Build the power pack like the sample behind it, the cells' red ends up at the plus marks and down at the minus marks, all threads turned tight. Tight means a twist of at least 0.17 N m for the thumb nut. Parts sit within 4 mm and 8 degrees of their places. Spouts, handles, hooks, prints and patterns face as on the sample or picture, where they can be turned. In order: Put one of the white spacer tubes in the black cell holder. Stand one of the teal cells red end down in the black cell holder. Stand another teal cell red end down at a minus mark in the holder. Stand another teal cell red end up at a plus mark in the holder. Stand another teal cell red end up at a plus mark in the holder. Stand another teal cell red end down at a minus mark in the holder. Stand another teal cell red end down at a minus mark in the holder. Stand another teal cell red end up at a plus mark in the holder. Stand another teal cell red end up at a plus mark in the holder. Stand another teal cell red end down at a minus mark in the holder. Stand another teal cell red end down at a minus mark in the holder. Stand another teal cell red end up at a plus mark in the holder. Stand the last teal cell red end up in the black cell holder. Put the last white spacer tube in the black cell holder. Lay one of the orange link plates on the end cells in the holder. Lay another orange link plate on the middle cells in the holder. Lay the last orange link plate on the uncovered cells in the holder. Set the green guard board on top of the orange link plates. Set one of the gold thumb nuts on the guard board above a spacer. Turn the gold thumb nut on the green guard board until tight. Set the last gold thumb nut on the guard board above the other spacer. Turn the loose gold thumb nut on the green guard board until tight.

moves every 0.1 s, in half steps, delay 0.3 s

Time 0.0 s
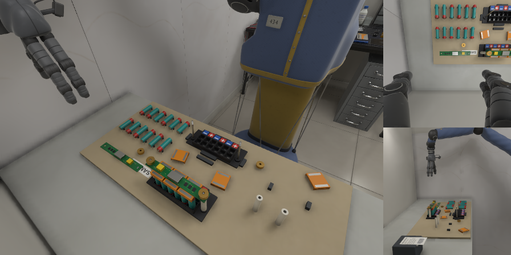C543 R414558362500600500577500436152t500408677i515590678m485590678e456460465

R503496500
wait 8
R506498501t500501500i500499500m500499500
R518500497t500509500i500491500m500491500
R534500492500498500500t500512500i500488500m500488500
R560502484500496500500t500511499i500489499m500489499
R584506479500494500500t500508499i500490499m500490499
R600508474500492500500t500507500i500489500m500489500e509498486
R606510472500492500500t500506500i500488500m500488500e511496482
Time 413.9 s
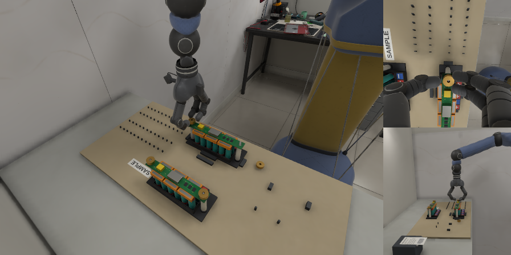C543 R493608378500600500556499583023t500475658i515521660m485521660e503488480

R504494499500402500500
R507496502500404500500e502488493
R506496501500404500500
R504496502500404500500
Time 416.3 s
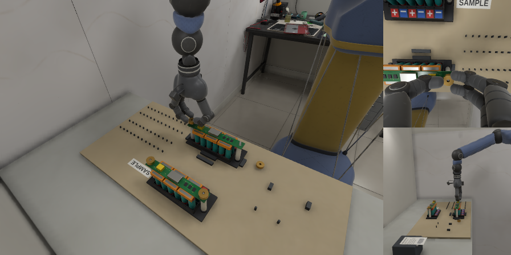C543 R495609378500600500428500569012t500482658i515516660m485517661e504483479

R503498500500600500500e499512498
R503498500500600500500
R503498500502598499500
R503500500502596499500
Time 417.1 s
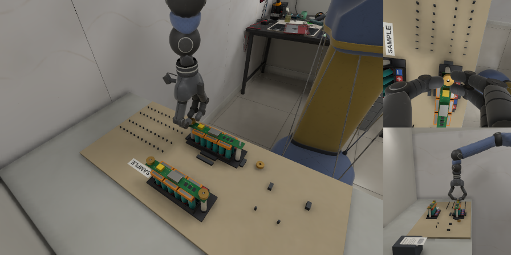C543 R494609379501600500561499579012t500482658i515516660m485517661e503489480

R502500503500596500500
R504500502500594500500
R504500502502594499500
R504500502502594499500e499510498
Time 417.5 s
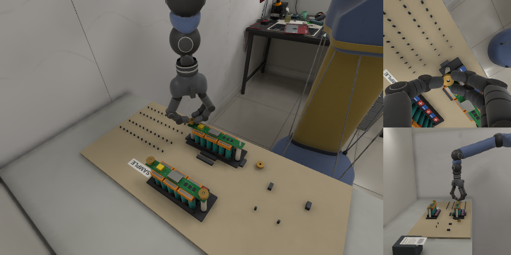C543 R493609379500600500598500519012t500482658i515516660m485517661e503491481

R504500502500596500500
R504500502500596500500
R504500502500594500500e500510503
R504500502500594500500
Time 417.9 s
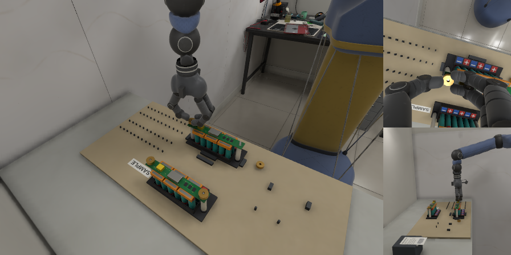C543 R494609379501600500587500450012t500482658i515516660m485517661e502493482

R506500501500594500500
R506500501502596499500
R506500501502594499500e499506498
R506500501500594500500
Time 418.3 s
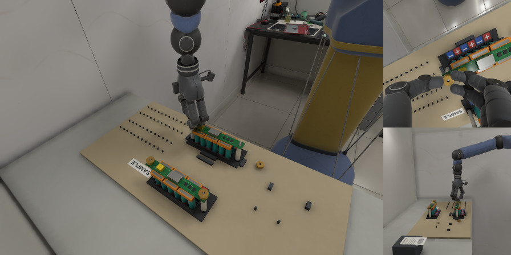C543 R494609380500600499532499405012t500482658i515516660m485517661e502495483

R506500501500594500500
R506500501500596500500
R506500501500594500500e500506497
R506500501500594500500
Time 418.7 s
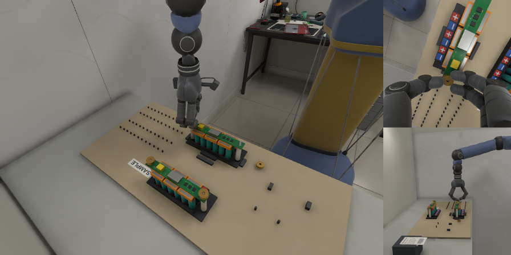C543 R494609379500600500462500407012t500482658i515516660m485517661e502496483

R507500500500588500500
R506500501502556499500
R506500501500520500500
hold
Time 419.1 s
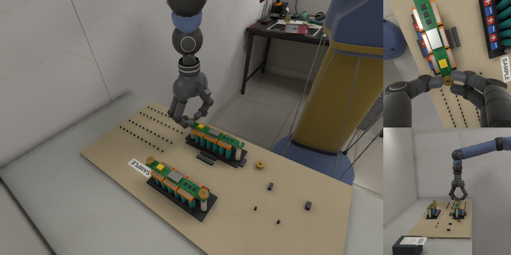C543 R495609379500600500408499461012t500482658i515516660m485518661e502499484

hold
R503496500500500500500
hold
hold
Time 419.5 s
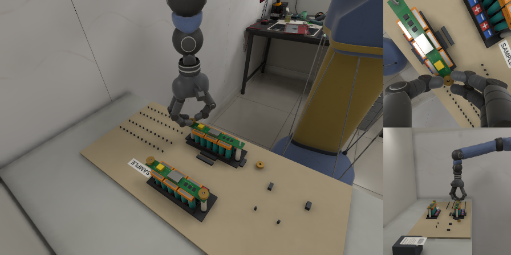C543 R495609379500600499404499470012t500482658i515516660m485517661e502499484

hold
R504498502500496500500t500504498m500494498
R506500501500492500500t500502499i500498499m500498499e501488494
R507498502500482500500t500499500i500501500m500501500e501482492
R507498502500468500500t500498500i500502500m500502500
R505498504500442500500t500496500i500503500m500503500
R502496503500416500500t500495500i500504500m500504500e501492494
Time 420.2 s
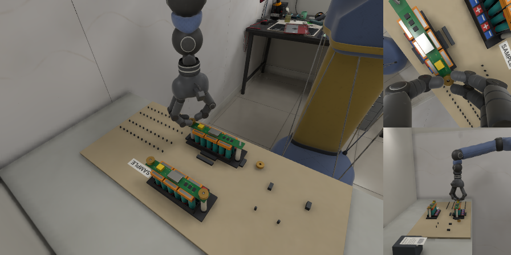C543 R495609379500600500405500468012t500482658i515516660m485518661e502498483

R502496503500404500500i500505499m500504499
R501494502498404501500
R500498503500404500500t500499501i500502500m500501500e500494497
R500496503500404500500
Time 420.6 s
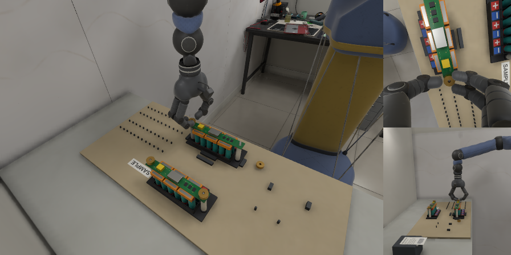C543 R495609380500600500427500432019t500479658i515519661m485521661e502496483

R500494500500402500500m500499500e501490494
R500496500500402500500
R499496498498404501500
R500498500498404501500e501492494
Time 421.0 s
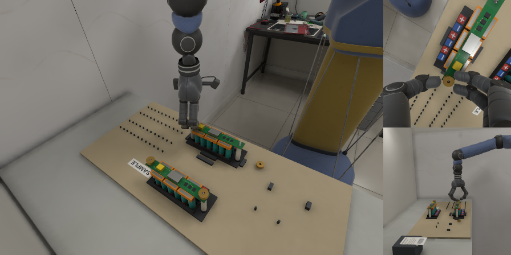C543 R495609380500600500491500400024t500476659i515523660m485524660e502494483

R503496500500404500500
R502496499500404500500
R502496499500404500500e501490492
R502496499498404501500
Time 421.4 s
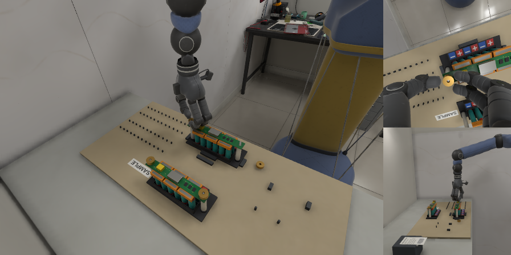C543 R494609380500600499560499420024t500476659i515523660m485523660e503492483

R503496498498402501500
R502496499500406500500
R502496499500408500500
R504496499500410500500
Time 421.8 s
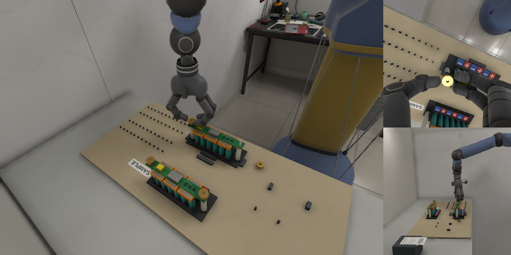C543 R494609379501600500598499481024t500476659i515523660m485523660e503489481

R504496499498408501500
R504496499498406501500e501490492
R506496501500404500500
R506496498500402500500
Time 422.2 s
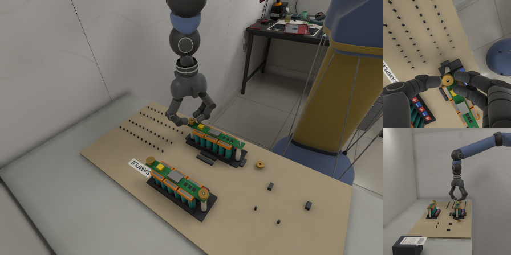C543 R494609379501600500587499549024t500476659i515523660m485523660e503488480

R504498499498402501500e503488490
R504496499498404501500
R504494502500404500500
R504496502500402500500e501490492
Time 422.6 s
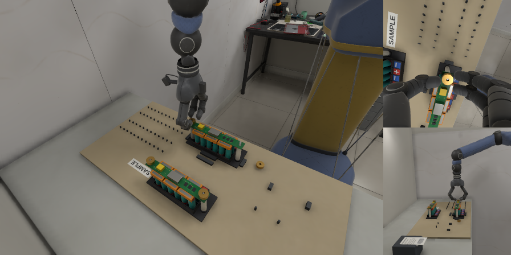C543 R494609378500600501533499594024t500476659i515523660m485523660e503486479

R504498502500404500500
R504496502500404500500e502486493
R505496504500404500500
R505496504498402501500
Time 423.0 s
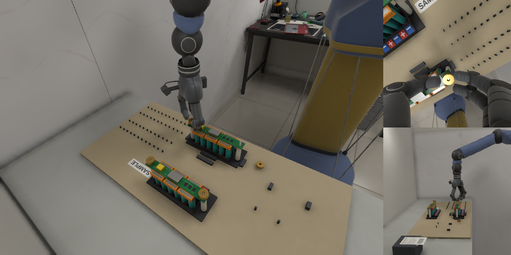C543 R495609378500600501462500592024t500476659i515523660m485523660e504482478

R504496502498410501500e502490493
R504496502500444500500
hold
R503496500500498500500
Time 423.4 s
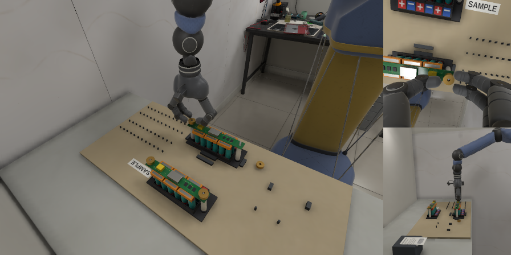C543 R495609379500600500410499543024t500476659i515523660m485523660e505479478

hold
Rt500504500i500495500m500496500
R501496502500502500500t500505500m500495500
R500498500i500495500m500495500e497516500
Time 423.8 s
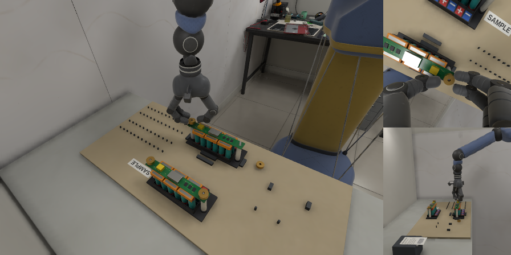C543 R495609379500600500402500519024t500476659i515523660m485523660e505478477

R500498500500502500500t500503500i500495500m500495500
Rt500503500i500495500m500495500
Rt500500499i500495500m500495500
R504496502500506500500i500499499m500499499
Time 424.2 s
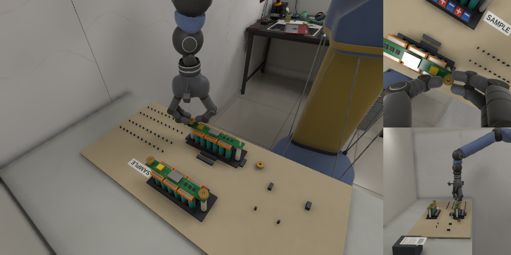C543 R495609379500600500402500520015t500481659i515518660m485518660e505479477

R504498499500536500500t500502498i500497498m500497498e495524504
R504498499500566500500t500505498i500495497m500496497
R504496499500584500500t500505498i500495497m500494497
R502496499500592500500
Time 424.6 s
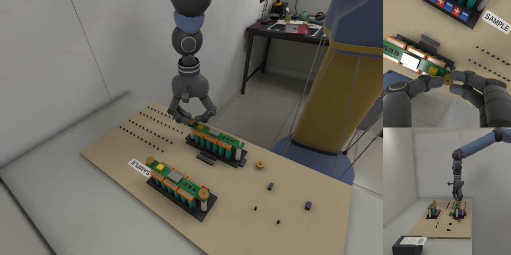C543 R495609379500600500403500526012t500481658i515516661m485516661e505479478

R502498499500596500500e498514497
R502498499501596502500
R502498499501594502500
R502498499500594500500e497518500
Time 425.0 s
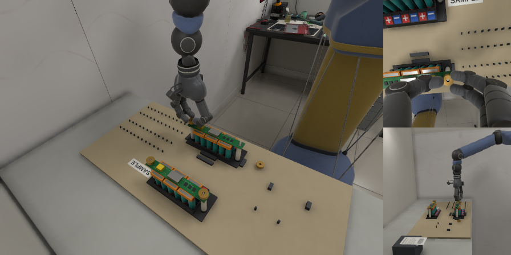C543 R495609379500600500437500578012t500482658i515516661m485517661e504484479

R500498500500596500500
R500498500500594500500
R500498500500592500500e499510498
R500498500501590502500e501498494
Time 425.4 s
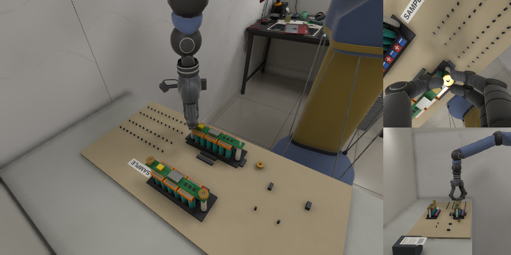C543 R494609378500600500504500600012t500482658i515516661m485517661e503487479

R500498500501592502500
R501498502500594500500e498512501
R501498502500596500500
R501498502500596500500
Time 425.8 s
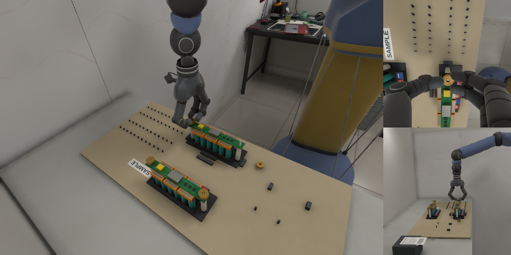C543 R494609379500600501567500574012t500482658i515516661m485517661e503488480

R501498502500594500500e498514501
R501498502500594500500
R502498503501594502500
R502498503500596500500e500510500
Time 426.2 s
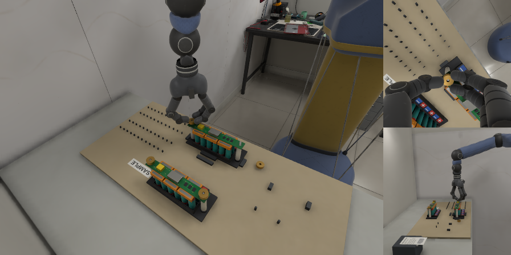C543 R494609379501600500600499502012t500482658i515516661m485517661e503491481

R502498503500596500500
R504498502500594500500
R504498502502594499500
R504498502502594499500e499508498
